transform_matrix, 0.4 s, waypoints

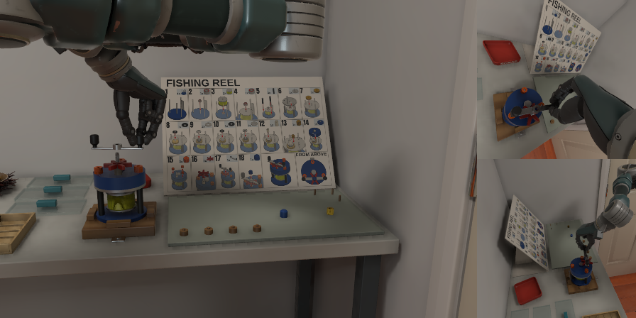R 477 -254 182, 0 0 -100, 73 -69 0, 6, tips 16 36 124, 24 55 125, 7 59 125, -10 43 56, -22 42 51. Base. Camera -369 -321 361, 96 -14 -26, -14 -99 1
matrix: 0.687 0.726 0.000 0.477 0.726 -0.687 -0.003 -0.254 -0.002 0.002 -1.000 0.182; gripper: 0.006; thumb: 0.016 0.036 0.124; index: 0.024 0.055 0.125; middle: 0.007 0.059 0.125; ring: -0.010 0.043 0.056; little: -0.022 0.042 0.051
base: 0.000 0.000 0.000

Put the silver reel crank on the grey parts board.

matrix: 0.687 0.727 0.000 0.482 0.727 -0.687 -0.002 -0.277 -0.002 0.002 -1.000 0.195; gripper: 0.000; thumb: 0.017 0.051 0.118; index: 0.022 0.050 0.123; middle: 0.006 0.050 0.122; ring: -0.011 0.044 0.055; little: -0.021 0.042 0.052
